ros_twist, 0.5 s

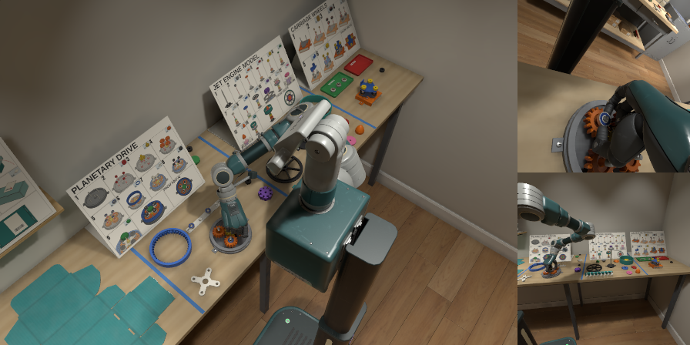R 338 -79 31, -1 1 -100, -84 55 1, 8, tips 17 32 106, 18 63 107, 6 46 62, -10 43 56, -22 42 51. Base. Camera -150 525 1351, 34 -51 -79, -83 -56 0

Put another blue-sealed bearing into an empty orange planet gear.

twist: {linear: {x: 0.000, y: 0.000, z: -0.006}, angular: {x: 0.00, y: 0.00, z: 0.00}}
gripper: {position: 0.000}
thumb: {thumb_x: 0.003, thumb_y: 0.000, thumb_z: 0.001}
index: {index_x: 0.000, index_y: 0.000, index_z: 0.000}
middle: {middle_x: 0.000, middle_y: 0.000, middle_z: 0.000}
ring: {ring_x: 0.000, ring_y: 0.000, ring_z: 0.000}
little: {little_x: 0.000, little_y: 0.000, little_z: 0.000}
cmd_vel: {linear: {x: 0.000, y: 0.000}, angular: {z: 0.000}}
